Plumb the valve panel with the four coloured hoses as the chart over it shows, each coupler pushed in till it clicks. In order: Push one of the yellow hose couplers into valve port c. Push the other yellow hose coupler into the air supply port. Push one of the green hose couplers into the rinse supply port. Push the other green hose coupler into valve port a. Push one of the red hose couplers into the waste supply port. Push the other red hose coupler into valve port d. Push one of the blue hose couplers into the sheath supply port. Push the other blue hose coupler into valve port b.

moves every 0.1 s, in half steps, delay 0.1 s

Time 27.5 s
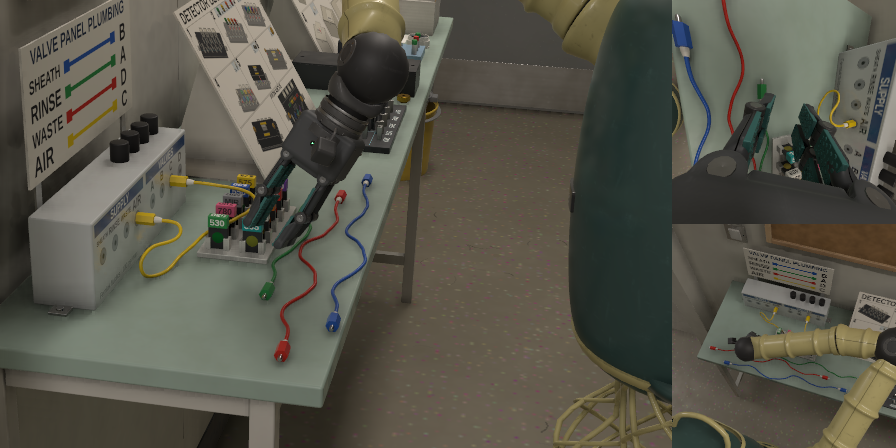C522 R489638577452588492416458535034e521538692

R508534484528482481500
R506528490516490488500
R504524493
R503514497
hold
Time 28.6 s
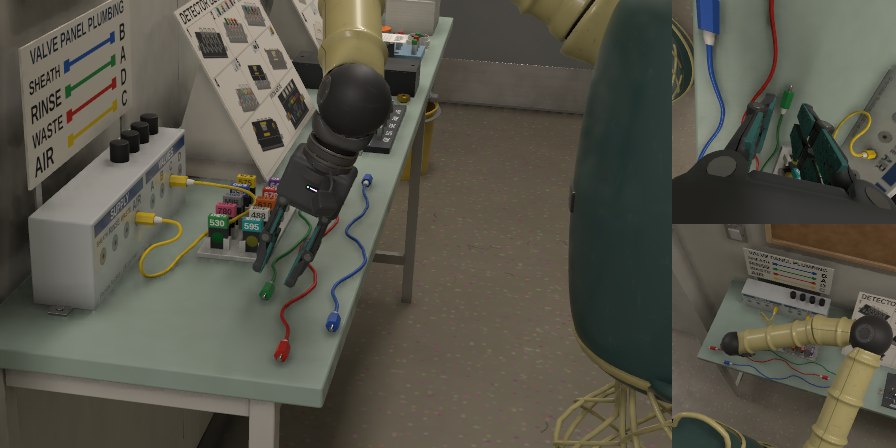C522 R491648573464593506408464516031e515538676

R492522502500502500493
R494518501500500500500
R496512499500500500497
R496508499
R498506500
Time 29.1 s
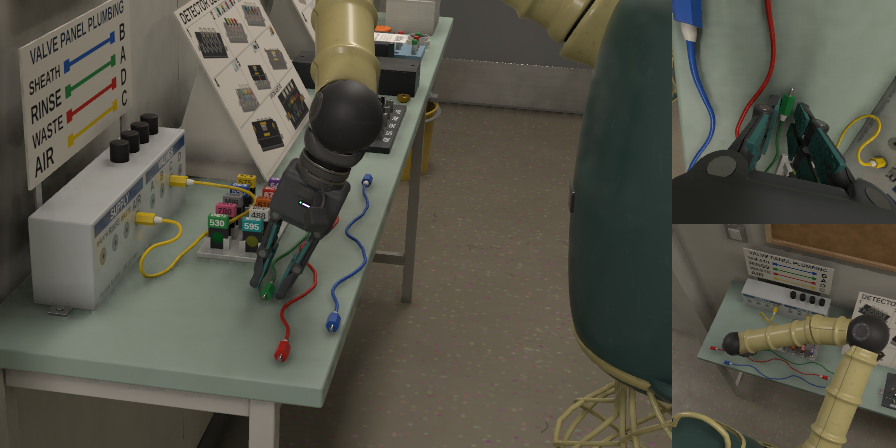C522 R489653573465593507408464517021e513541675

hold
hold
R498504500502500500479
hold
hold
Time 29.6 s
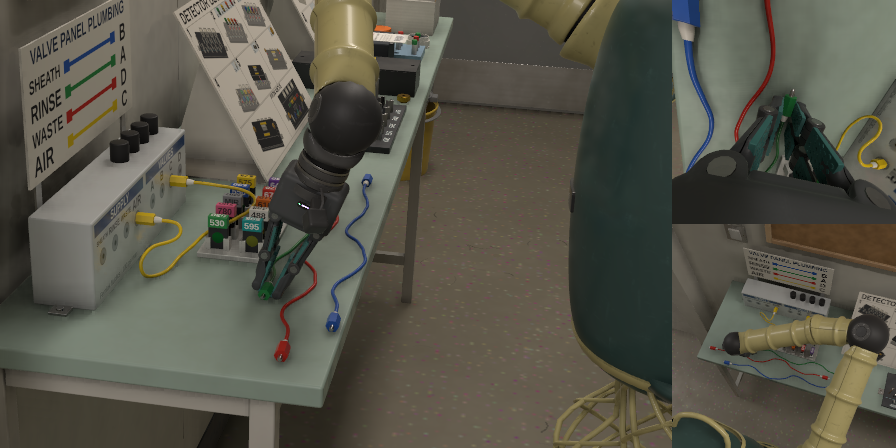C522 R489653573465593507408464516013e513541675

R500502500500500502500
hold
hold
R498486500500500500500
R496470501497502503500
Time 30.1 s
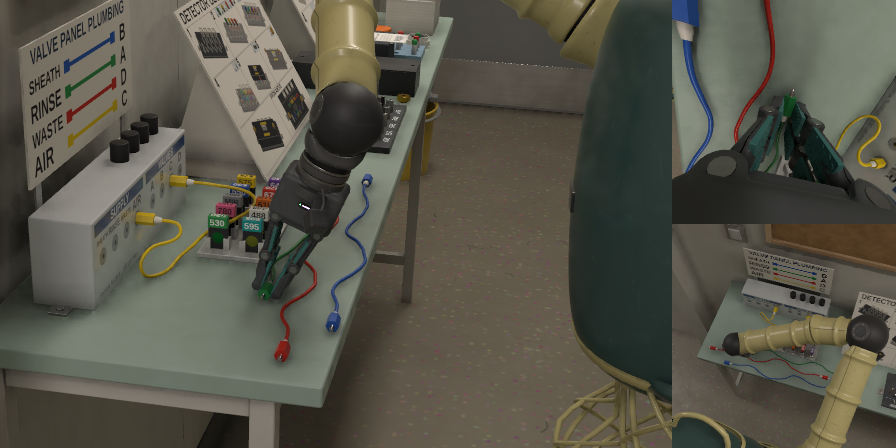C522 R488653573464593507408463516013e513541675

R496458501483510513500e517490537
R496454501468520520500e521500559
R495456503456526523500e523512575
R492460502452526522500e519526578
R489464499450528521500e513542577
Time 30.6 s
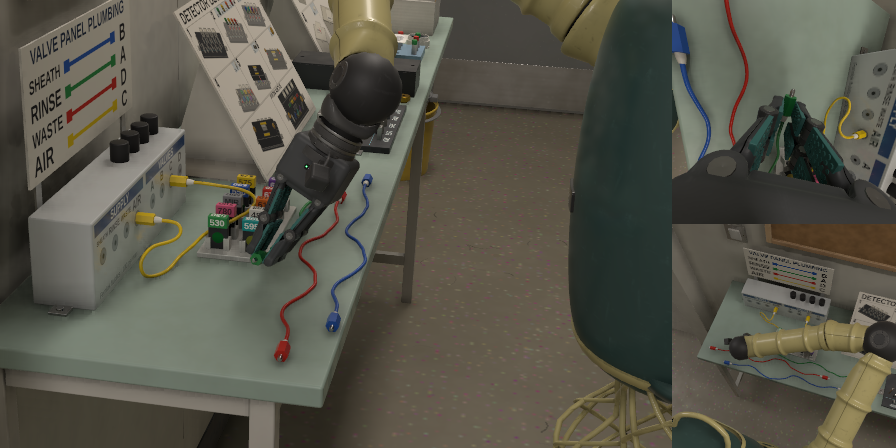C522 R487642574450586491419458540013e518540686

R483468498446528516500e511558578
R475470498445528510500e509572578
R468474498445528501500e506582573
R462482495446528491500e504586565
R455492495450528482500
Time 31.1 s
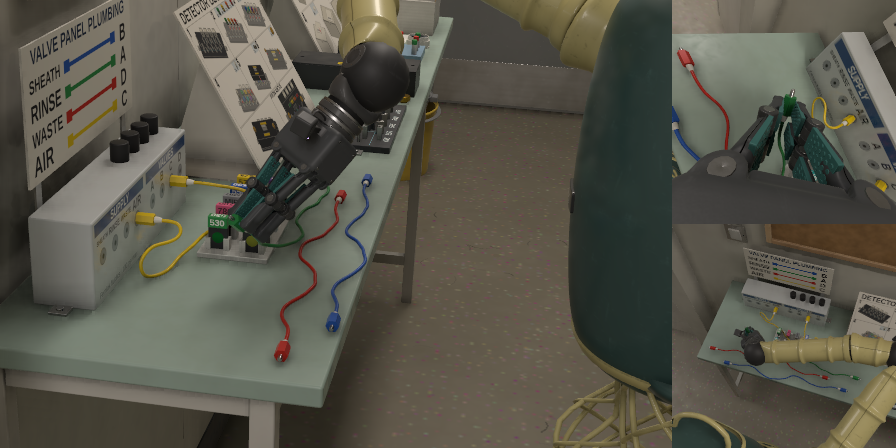C522 R481633573438571467438481576013e521556706

R454498497456528472500
R454502497460528463500
R453504495468526456500e497540513
R454506497475526451500e492532502
R454508499481526447500e487522489
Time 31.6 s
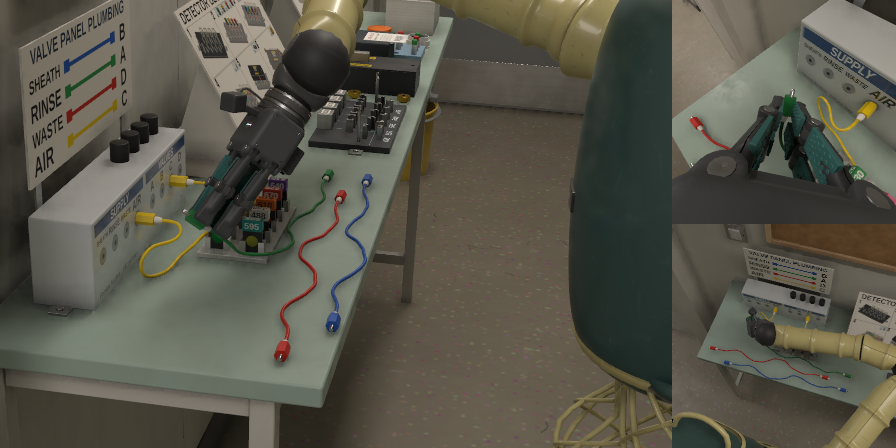C522 R468633572452575456463528588013e521571715

R456510499486524446500e483518482
R456512499491522447500e476522471
R456514499495522448500e473526467
R461516500499520455500
R467516500500516465500
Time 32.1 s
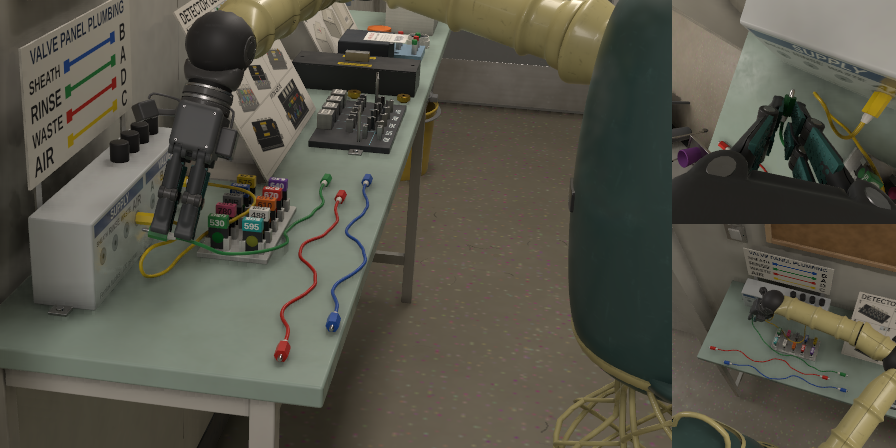C522 R456636573483588455503546589013e516577709

R474514502501510479500
R480514503500504492500
hold
hold
R500500500
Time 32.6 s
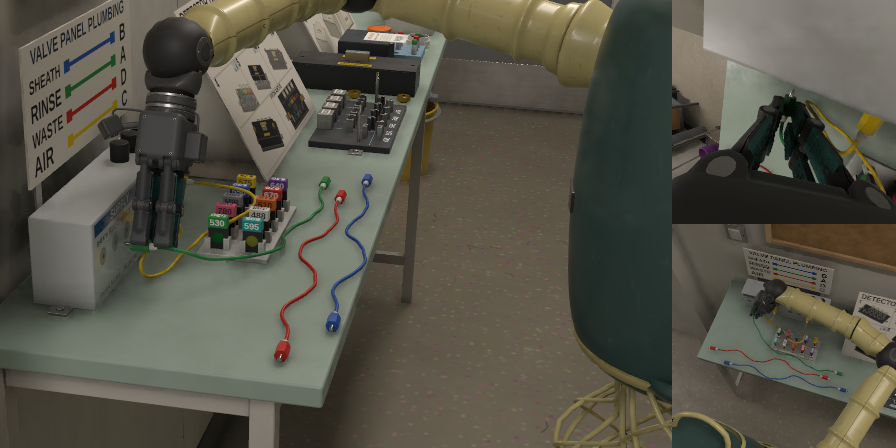C522 R451640573492589455514545588013e512581705

hold
hold
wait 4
R498498499
R494498500
R489498499
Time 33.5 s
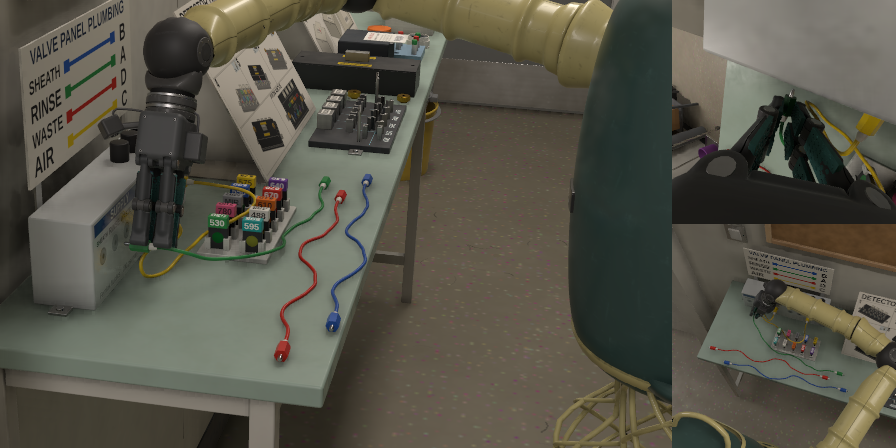C522 R451640573492589455514545588013e512581704

R487498499
R488498501
R490500502
R490500500
R486498501
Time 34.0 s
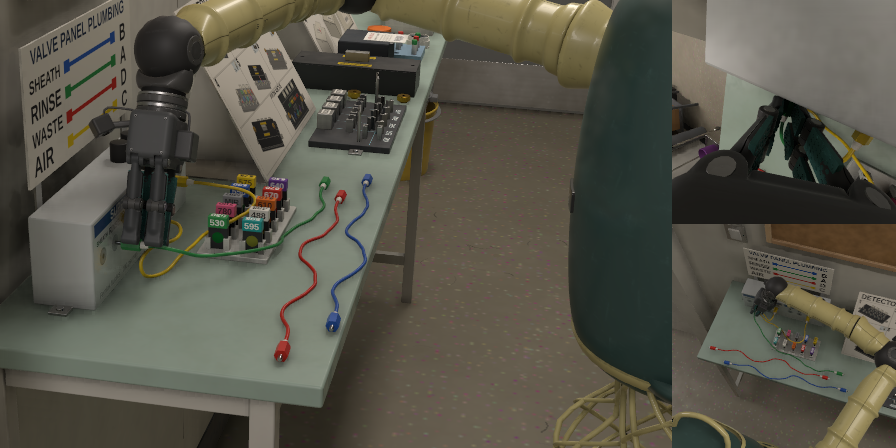C522 R448639573493589455514545588013e512582703

R486498501
R484498502
R480498503500502502500
R480498503
R482500502
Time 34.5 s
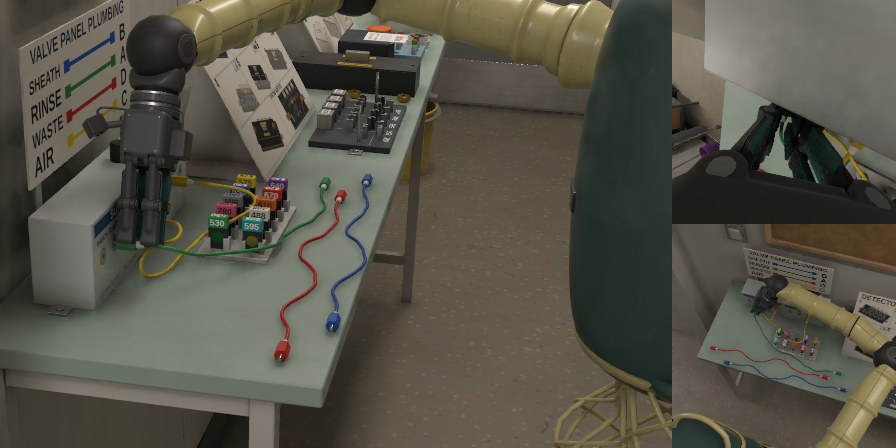C522 R446639573494589456514545588013e511583702

R486500501
hold
hold
R492500502
R498500500
R502498500
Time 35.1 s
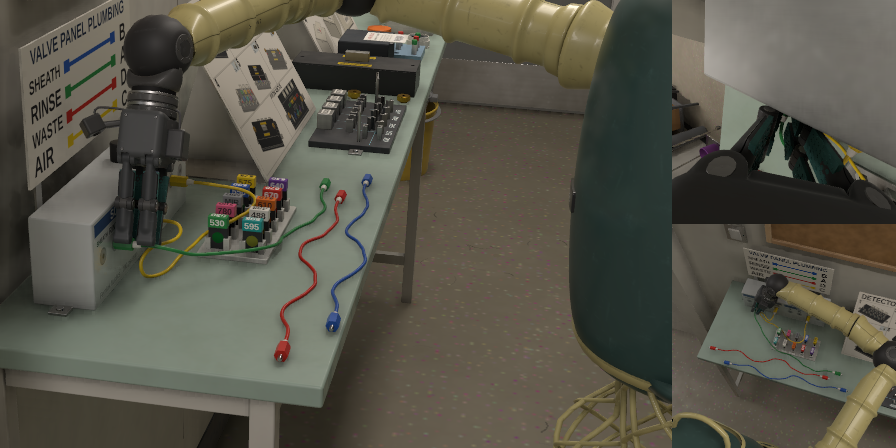C522 R446639573493589456514545588013e511582702

R504498499
hold
hold
R502498500500500500511
hold
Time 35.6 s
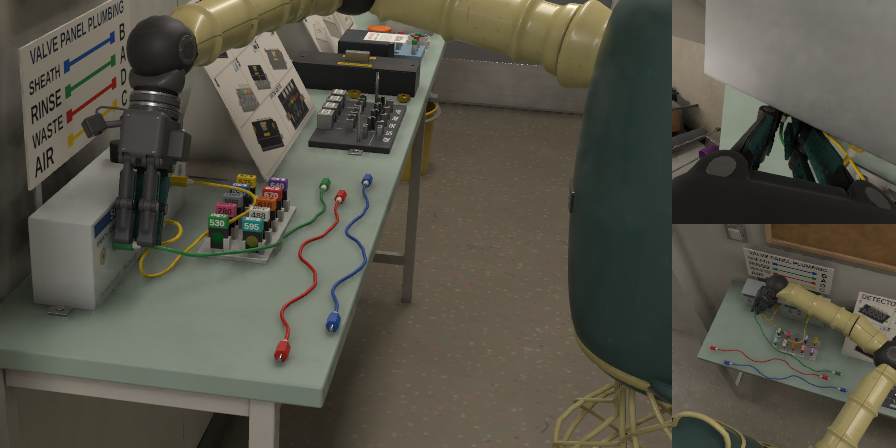C522 R446639573492589456514545588013e511582703

hold
R500500500
hold
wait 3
R505486505
R516468513
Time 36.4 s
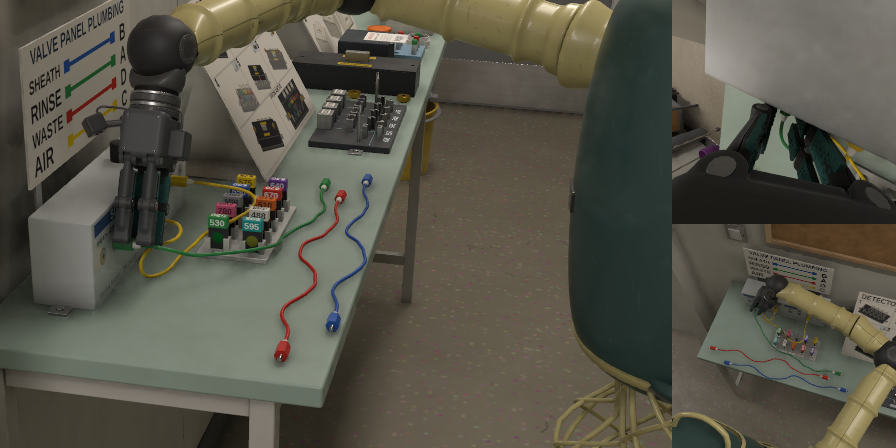C522 R446639574492589456515545588024e511582703

R540450519495510505500
R563442528488524511510
R574456556481534513500
R573480585475540515500
R567498605470546512500e623474630
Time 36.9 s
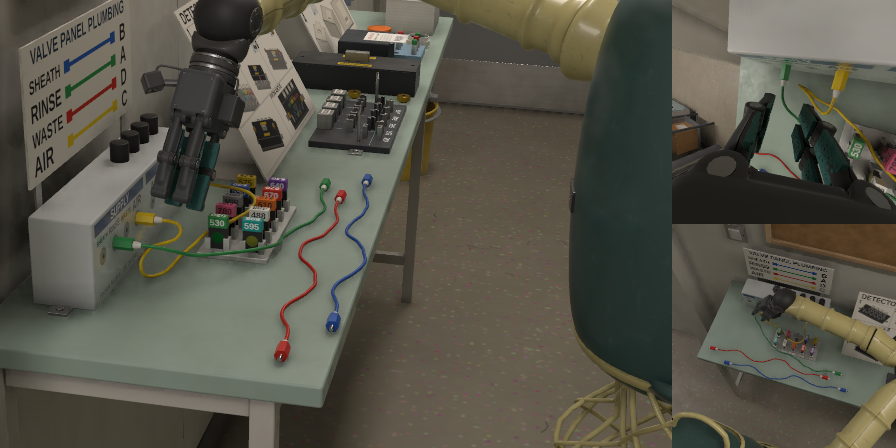C522 R460628583476583450527555579034e523574718

R564502614467548506500e638444614
R562502614468548496500e639452601
R558502617473546482500e630496593
R552502617482544467500e614518577
R546500612491544457500e597510558
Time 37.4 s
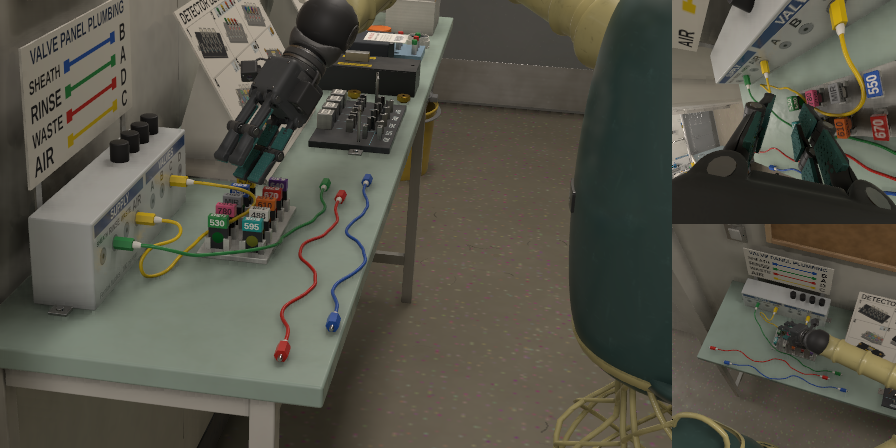C522 R477628614454570445557571542034e558567748

R541498599502540452500e568496533
R538498587510536448500
R533502582517532444500
R528504580521530445500
R529510573526528446500
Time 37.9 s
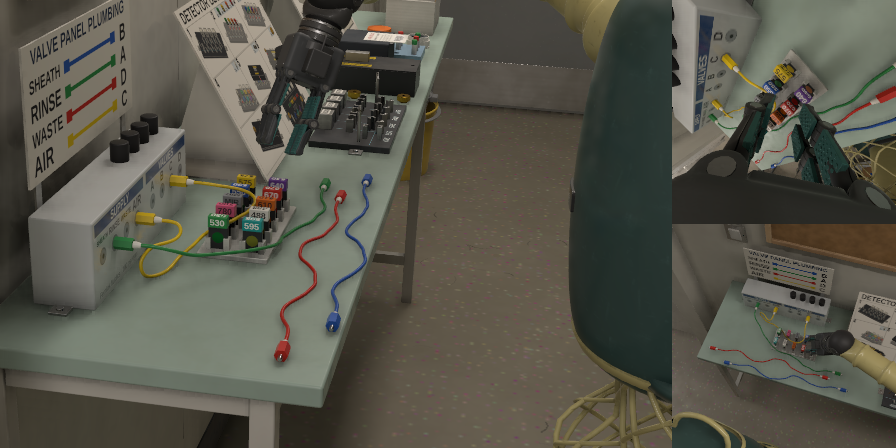C522 R488628640473589462592535518034e577567757

R530520571528528448500
R531536566531528449500
R534550562533526451500
R531556550531522459500
R526556537527516468500e460498479
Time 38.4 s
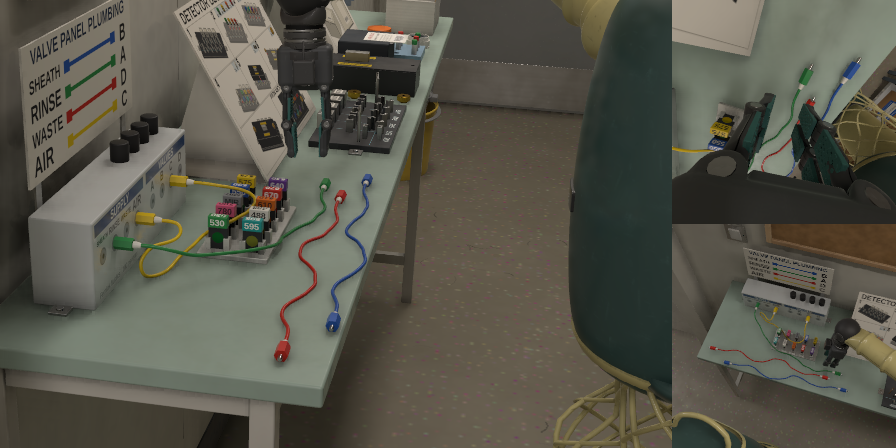C522 R497638659509599488599490494034e573560753

R520544524517510479500
R512528514
R505512505
hold
R500500498
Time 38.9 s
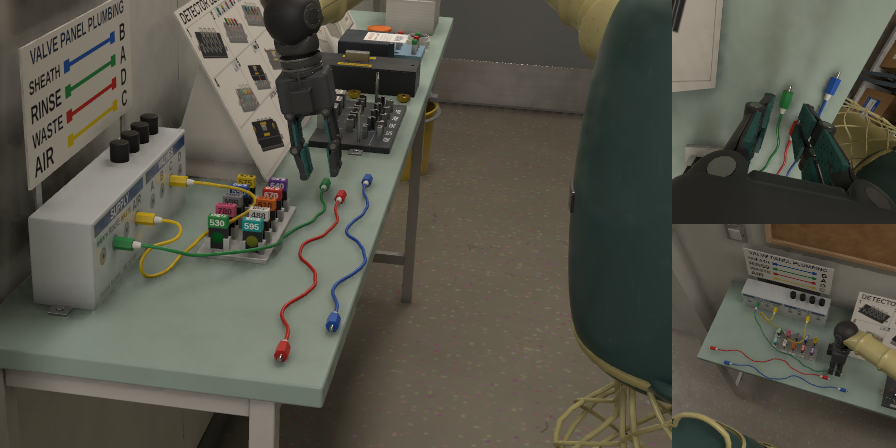C522 R501646663520598497597479487034e568561751

hold
R500500500502500500497
R501508498
R503518495500500500493
R503522497
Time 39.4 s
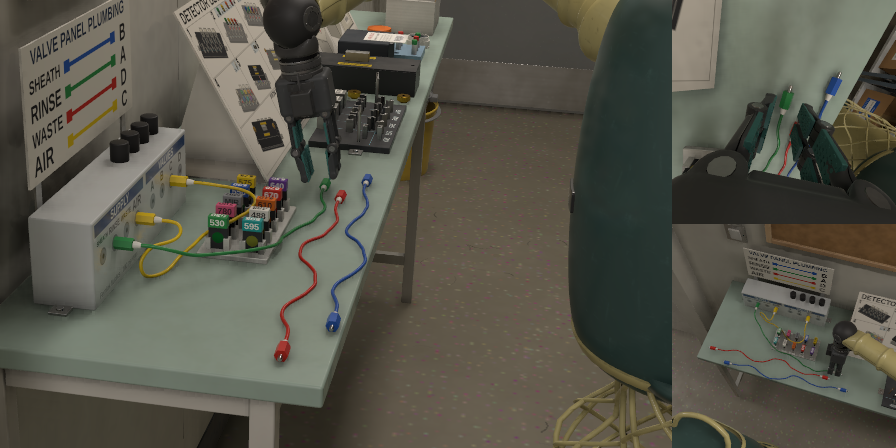C522 R501648663521598498597479487028e567561751

R504522499500500500497
R504518499
R504514499500500500497
R502508500
R502506500
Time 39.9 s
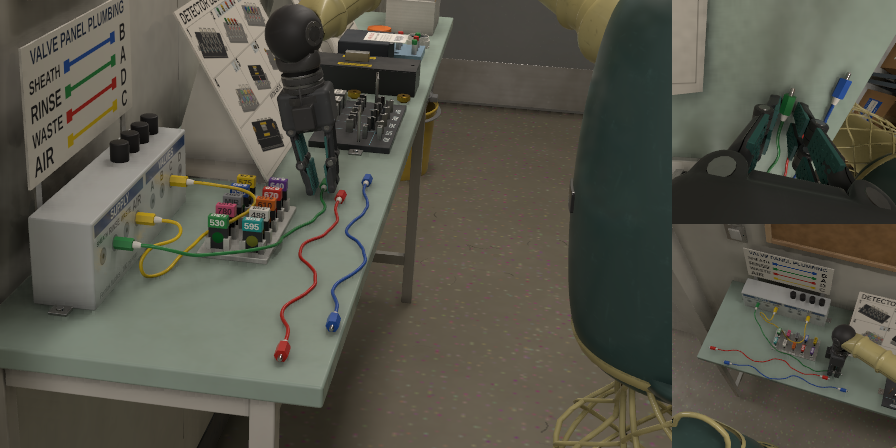C522 R502653663521598498597479487021e566563751

hold
hold
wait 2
R501500498500500498479
hold
R500500500
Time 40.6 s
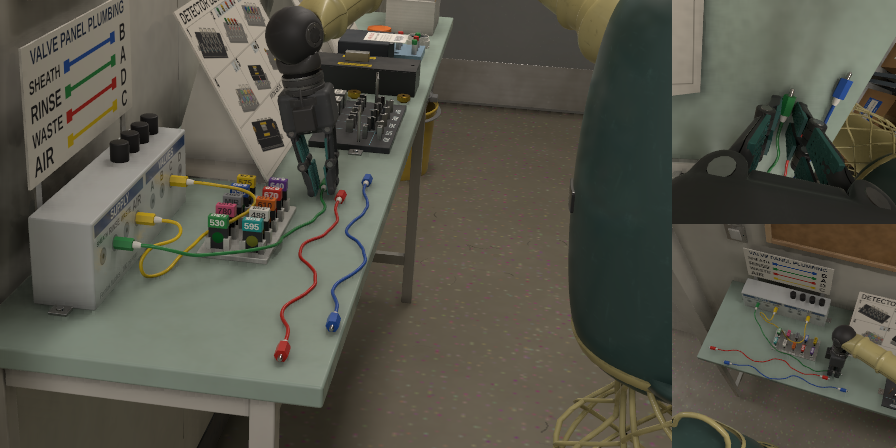C522 R502653663521598497597479487015e566563751

hold
hold
hold
R495488495
R489470490499496502500
R484440484490486511500
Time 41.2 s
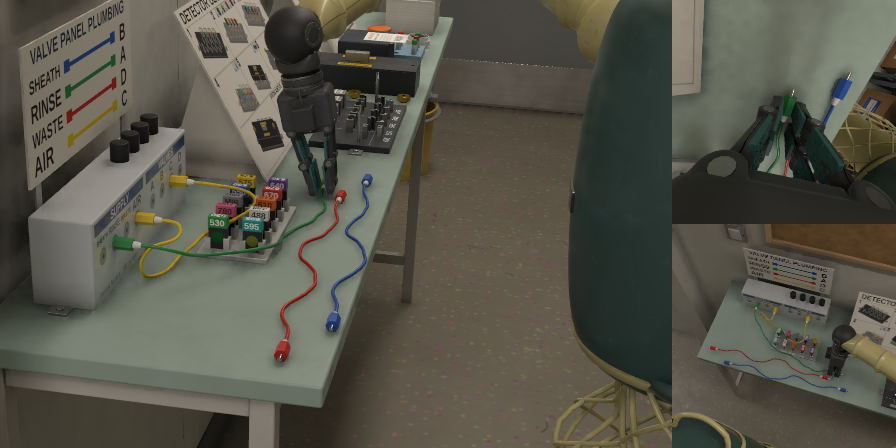C522 R501652663521598497597478487014e566563751

R478416479482476519500
R475406475478468526500
R472410470475462531500
R469422460477460532500
R469436450479458532500
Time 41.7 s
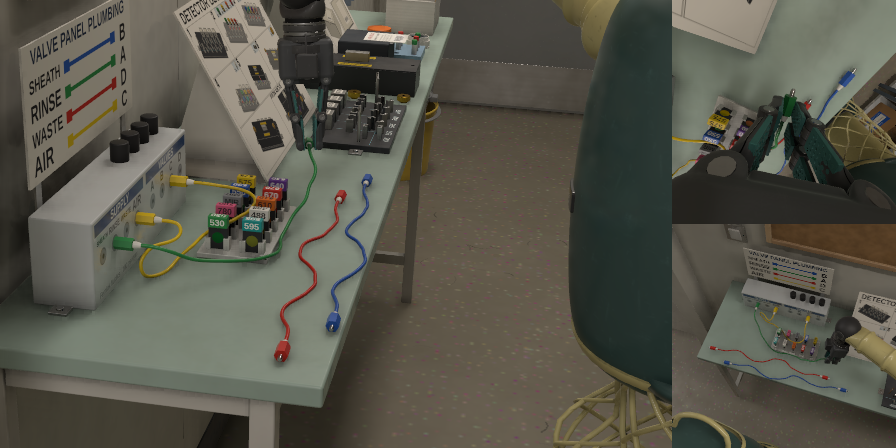C522 R495632657504599485599497512014e574560753

R466458436482456533500e492514502
R464478429483456533500
R461494425485454532500
R457502420489452530500
R451510419492450527500
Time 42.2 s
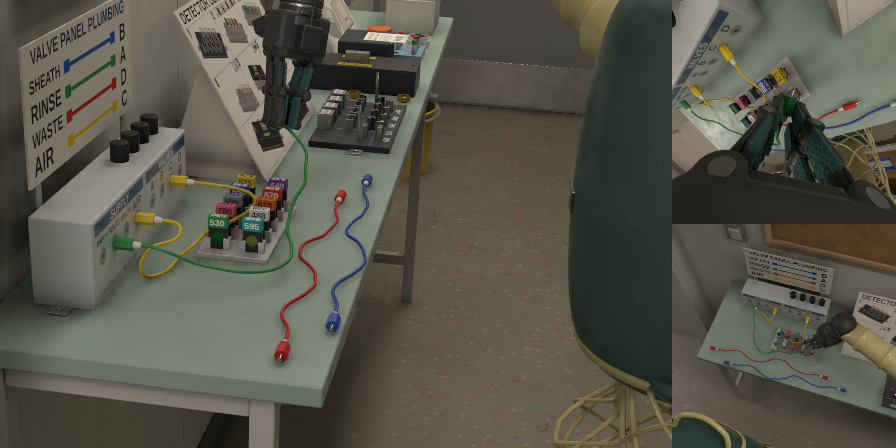C522 R486621641485593468582530549014e570562752

R441512420496448524500
R431514420499446521500
R424518420500446516500
R423536424501450512500
R430554435502454510500
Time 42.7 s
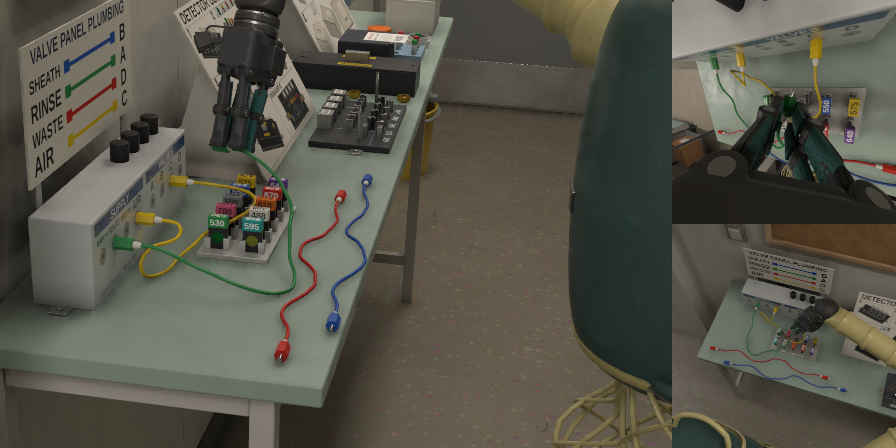C522 R469624620486589458542544579014e549565740

R451566454500464508500
R473566476500476506500
R489550490501488504500
R497534497500496502500
R500516498500498500500
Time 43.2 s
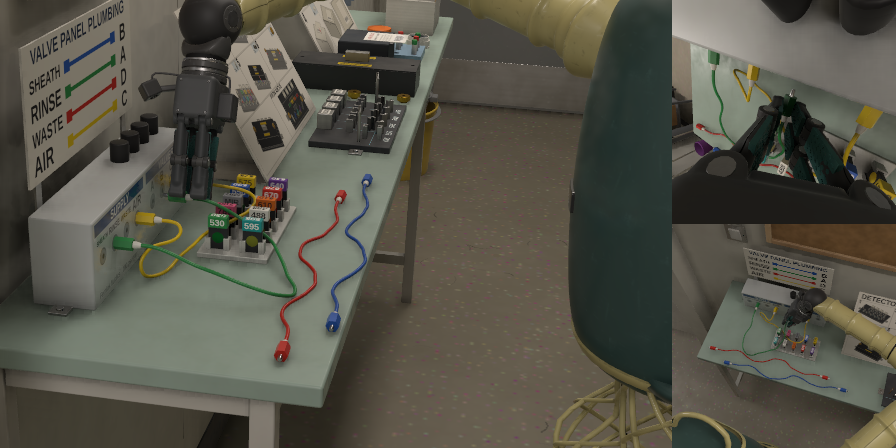C522 R457638609493589455515545588014e534574730

hold
hold
R500500500
hold
R496498501
R492498500
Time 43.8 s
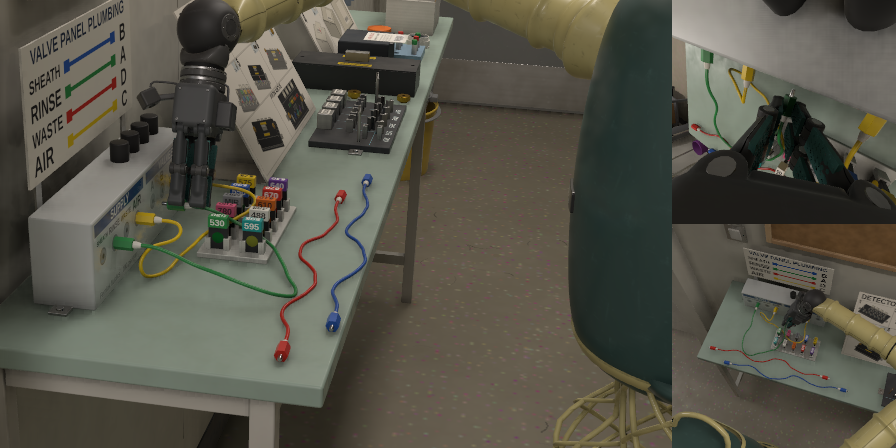C522 R457640609493589455514545588014e533575730

R489496499
R487498499
R488498501
R490500502
R490500500
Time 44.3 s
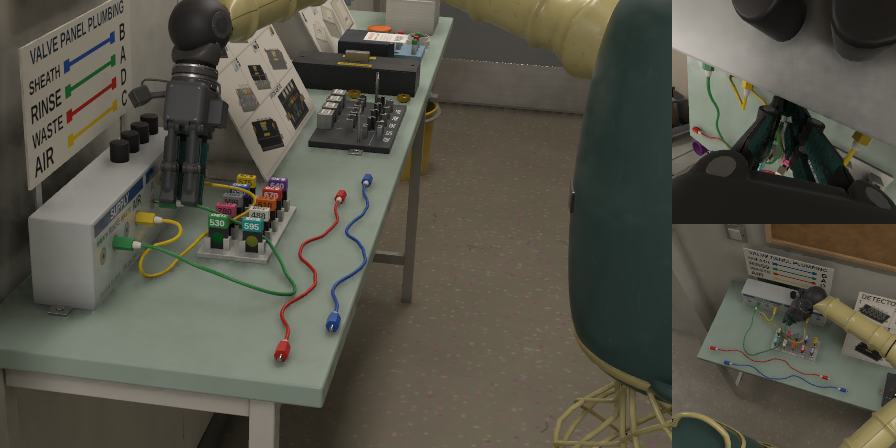C522 R454640609494589455514545588014e532575729

R486500503
R484500504
R483500504
R480500503
R480502503
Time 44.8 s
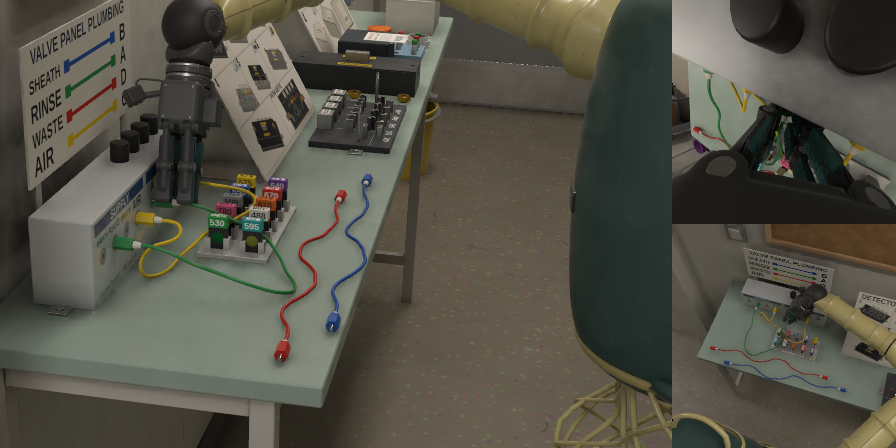C522 R453640610495589455514545588014e531576728

R484502504
R486500503
hold
hold
R492500502
R499500502
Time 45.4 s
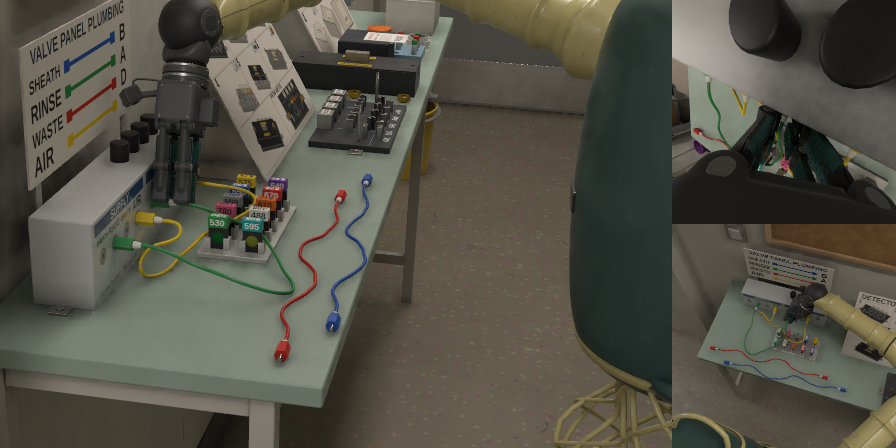C522 R452640610495589455514545588014e531576728

R500500502
R502500501
hold
hold
R502500500500502500511
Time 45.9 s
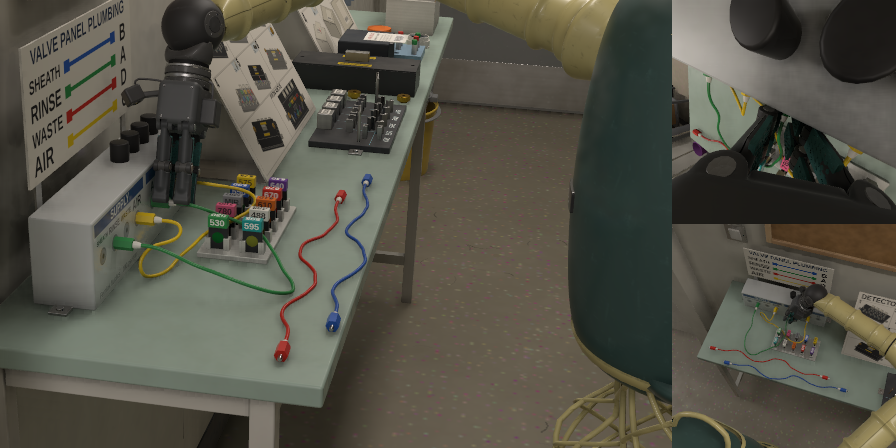C522 R452640610493589455514545588013e531576728

hold
R500500502
hold
hold
hold
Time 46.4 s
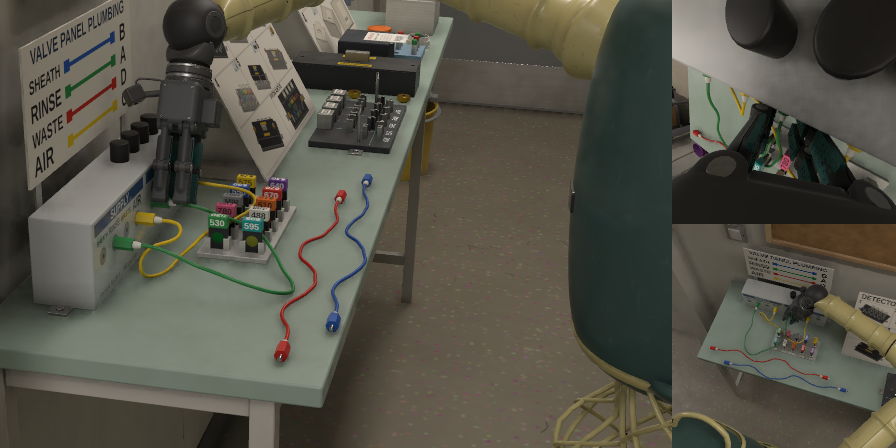C522 R452640610493589455515545588025e532576729

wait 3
R505486505
R513472509500498502500
R536454512500492516500
R557448506500486531504
R567460481502480543500
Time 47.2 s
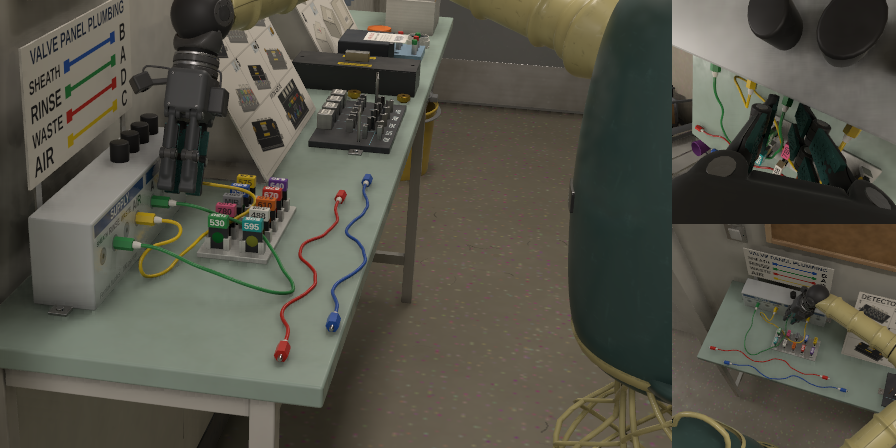C522 R455635612490589455510546588025e536573732

R564484451504478549509e525484516
R553502431506476550500e504486499
R546508427509476551500e487482483
R542508428514476550500e472484470
R540508428518474549500e461490460
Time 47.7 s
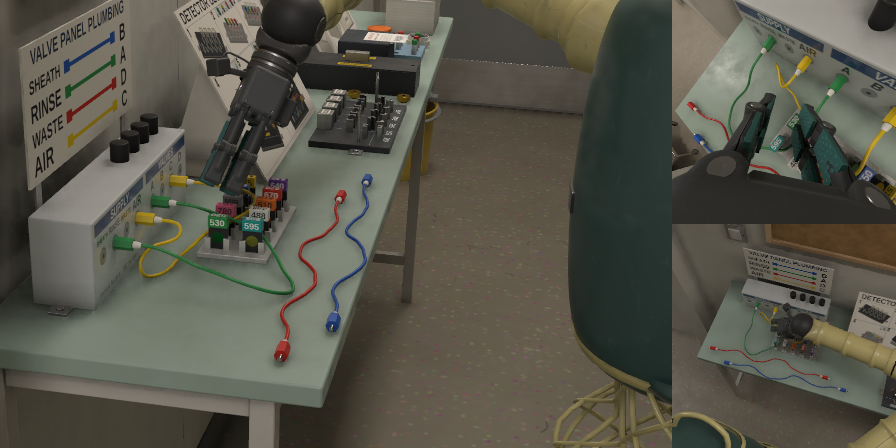C522 R471630599461580454473537589034e541568735

R537510427524474546500e452484446
R537508425529474542500e441478430
R538502422533472535500
R538502422540472529500
R538500422546472519500e450416372
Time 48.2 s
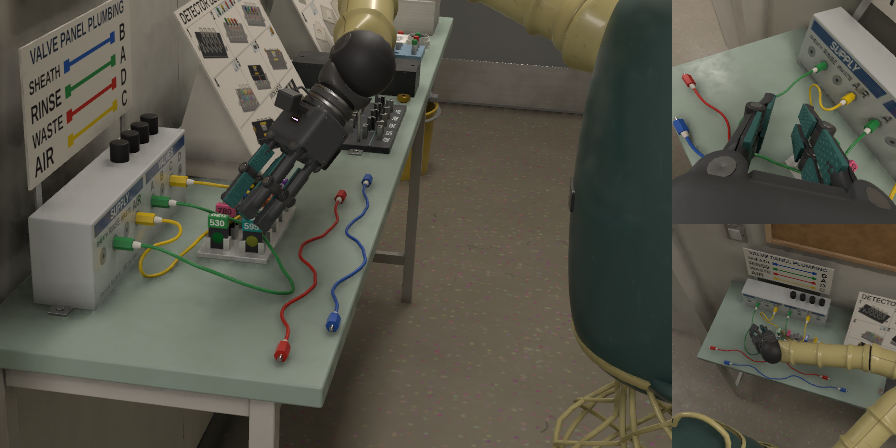C522 R481632579441570460443499582034e527561718

R538496420549472513500e459410362
R536496423549472504500
R536496423550472496500
R534502423551472489500e490424354
R532510422548472484500e490452360
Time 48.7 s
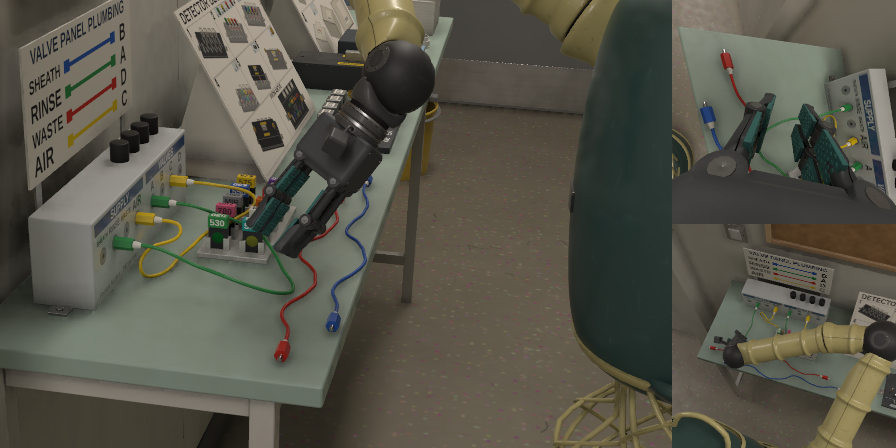C522 R491632559443579477425462554034e518537681

R524528424545472481500e483482366
R519542427542472479500e477506374
R514550439534476481500
R507552455527482483500
R504540474514490490500
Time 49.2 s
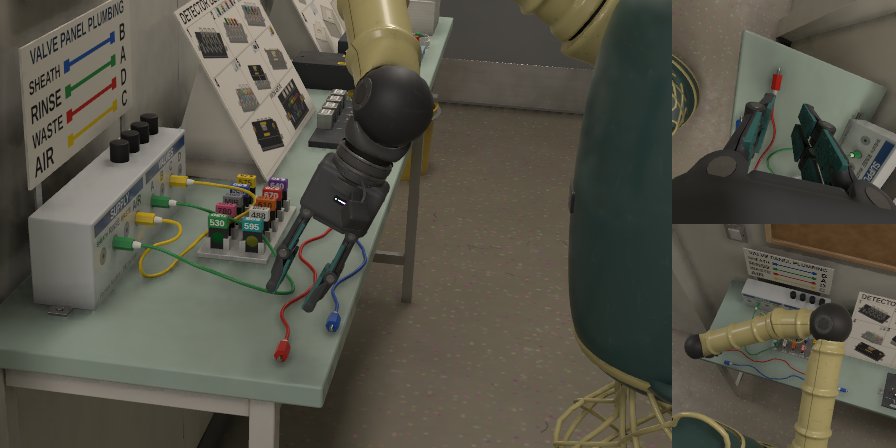C522 R498641539460592500409461516034e513533646

R500526485
R500512494
hold
R500500500500500500500
hold
R498500500
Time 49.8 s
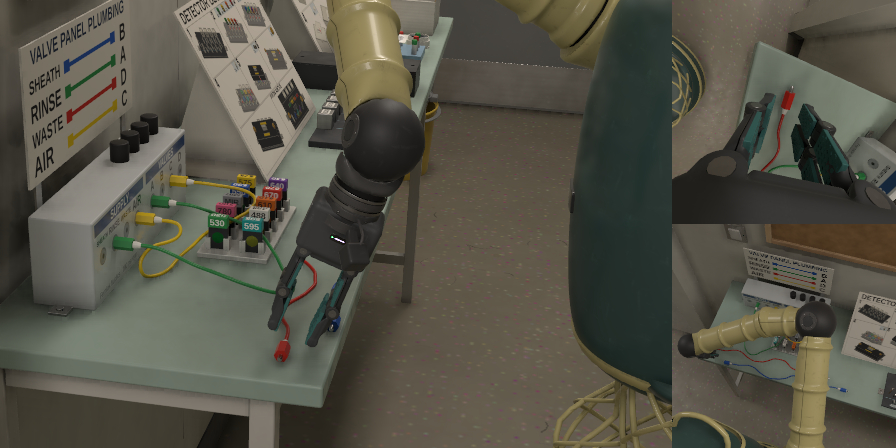C522 R498647535464593504407464510034e510537638

R494508501500502500500
R490516502500502500493
R490520502
R492520502498502500490
R494516501
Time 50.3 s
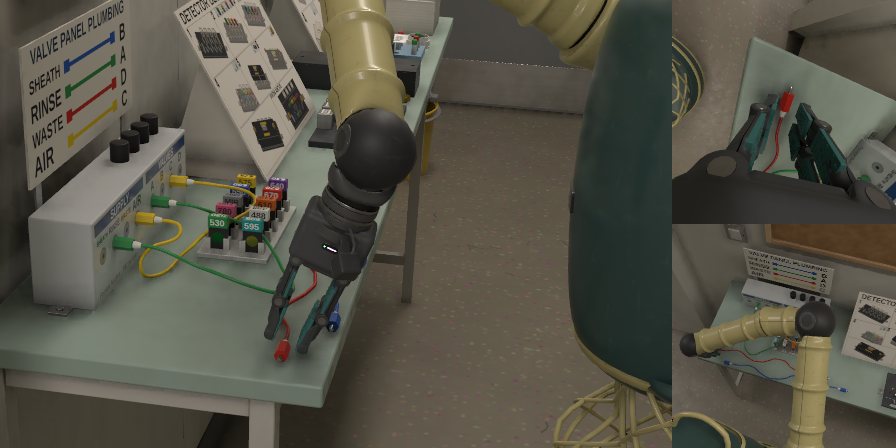C522 R496651535465593505407464511024e509539638

R496514501500500500500
R498510500500498500497
R500506500
hold
hold
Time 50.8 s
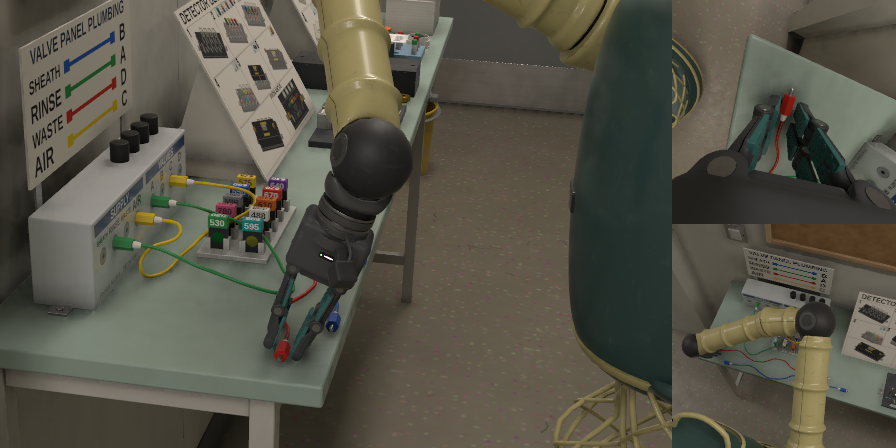C522 R495653536465593504407464511020e508540638

R498504500502500500480
hold
hold
hold
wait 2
R497486505
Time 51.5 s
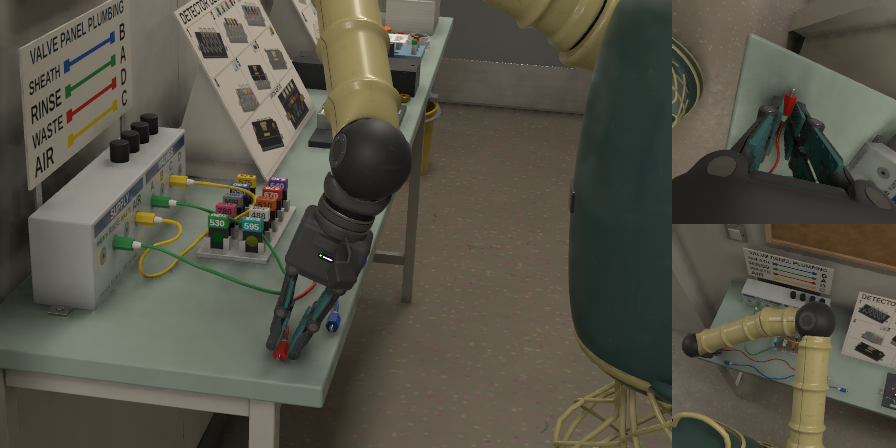C522 R495653536465593504407464511013e508541638

R494468510497502503500
R492450516480512511500
R492438525465522517500
R487438530455526519500e518480597
R484444533450528521500e514498606
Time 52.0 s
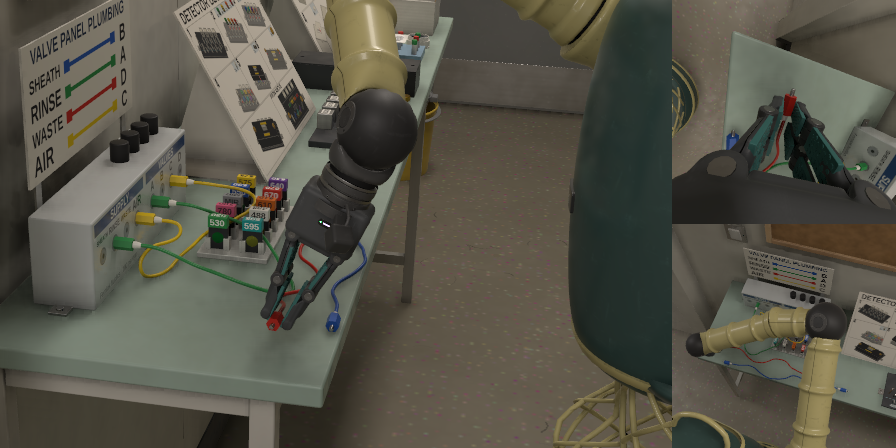C522 R493644539458591495411460524013e512535648

R477456539447530517500e508520614
R472468546445530512500e503544621
R467480551445530503500e499572630
R464490552446530497500e501590628
R460500555448530488500e507600626
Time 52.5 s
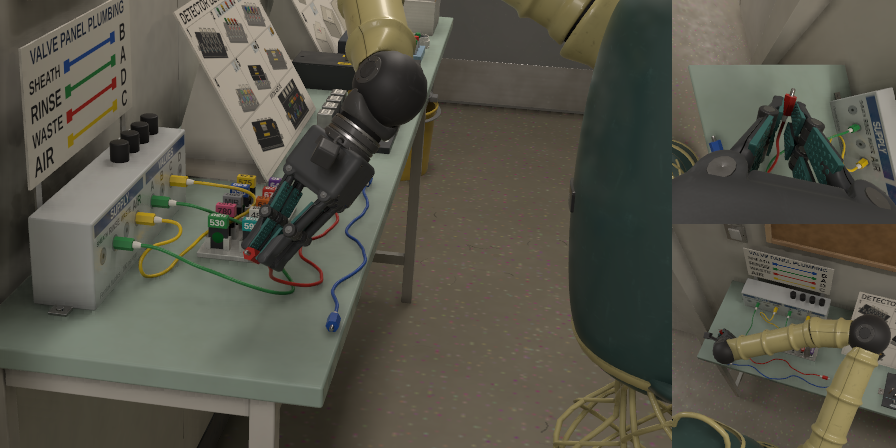C522 R487632550442575468428472564013e514543679

R460506555450530480500e516602622
R459506558455530470500e525588609
R459504558462530462500e532560589
R460500553470528454500e533532568
R459500551477526450500e529520550
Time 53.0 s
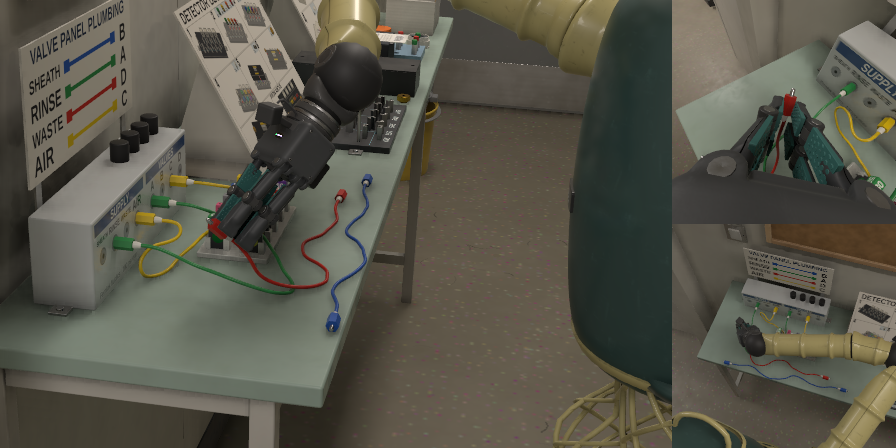C522 R476633566446570453450519585013e519565709

R455500550485526446500e521512534
R452504547490526443500e509516518
R448510540494524444500e494522501
R445518534499524447500e485524491
R449524527501520454500e478526479
